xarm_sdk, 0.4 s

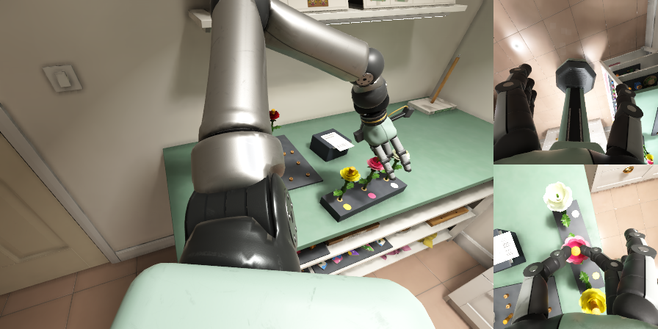R -307 -645 186, -48 -11 -87, -26 96 3, 10, tips 0 -15 145, 23 80 145, 0 13 147, -23 83 143. L 484 33 294, 0 0 -100, 0 -100 0, 126, tips 0 76 145, 23 -74 147, 0 -74 147, -23 -74 147. Base. Head -86 41. Camera 58 -87 604, 5 -75 -65, -100 -7 0
right.set_servo_cartesian([-307.2, -645.1, 186.4, 178.1, -29.7, -163.9])
right.set_gripper_position(68)
right.move_thumb(0.0, -14.9, 144.7)
right.move_index(23.0, 79.7, 144.7)
right.move_middle(0.0, 12.8, 146.8)
right.move_ring(-23.0, 83.4, 143.0)
left.set_servo_cartesian([484.3, 33.0, 293.5, -179.9, 0.1, 0.0])
left.set_gripper_position(850)
left.move_thumb(0.0, 75.7, 144.9)
left.move_index(23.0, -74.0, 146.6)
left.move_middle(0.0, -74.0, 146.6)
left.move_ring(-23.0, -74.0, 146.6)
base.move(0.0, 0.0, 0.0)
head.move(-85.8, 40.7)

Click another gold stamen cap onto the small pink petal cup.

right.set_servo_cartesian([-306.1, -645.5, 178.8, 178.1, -29.7, -163.9])
right.set_gripper_position(0)
right.move_thumb(0.0, -7.6, 142.1)
right.move_index(23.0, 79.4, 144.8)
right.move_middle(0.0, 1.6, 142.7)
right.move_ring(-23.0, 83.1, 143.2)
left.set_servo_cartesian([484.5, 33.0, 293.5, -179.9, 0.2, 0.0])
base.move(0.1, 0.1, 0.0)
